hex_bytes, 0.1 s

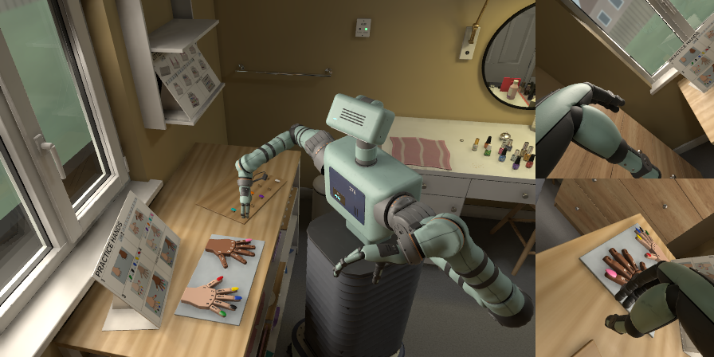R -116 1071 1268, 0 100 -4, -15 -4 -99, 21, tips 13 23 105, 18 56 106, 3 56 105. L 175 680 588, -42 91 -2, 91 42 4, 81, tips 13 10 103, 18 -89 104, 3 -90 105. Base. Camera 1930, -2 58 82, 100 3 0

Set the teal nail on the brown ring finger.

74873F80D8018048DFBEA800800800800800800800800800800800800800800800000800800800800800800800800800800800800
